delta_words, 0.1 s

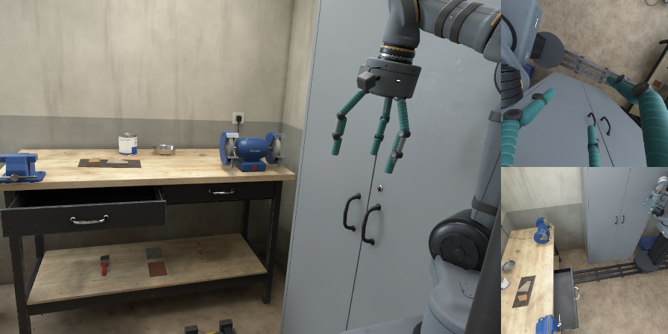R 255 160 731, -9 99 10, -99 -10 5, 114. Base. Camera 558, 2 26 97, 100 -8 0

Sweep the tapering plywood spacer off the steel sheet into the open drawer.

R left 56 down 9 near 1 tipaway 2 cw 4 tipleft 4 close 4
